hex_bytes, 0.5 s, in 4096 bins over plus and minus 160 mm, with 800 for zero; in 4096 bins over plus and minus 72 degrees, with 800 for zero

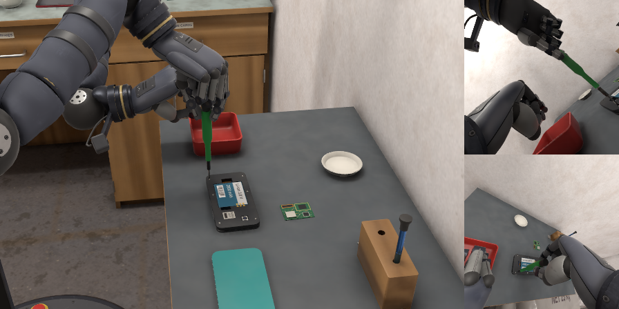R -44 470 820, 4 100 -8, 97 -6 -25, 2, tips 17 35 124, 16 59 125, 6 45 63, -10 43 56, -22 42 50. L -41 526 937, 85 49 19, -51 86 6, 0, tips 21 -44 80, 18 -48 125, 6 -43 74, -10 -40 67, -22 -39 60. Base. Camera 1489, 0 56 83, 100 1 0

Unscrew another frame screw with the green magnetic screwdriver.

8008088007EC807723FFF800800800800800800800800800800800800800800800800800800800800800FFF800800800800800800800800800800800800800800800800800800
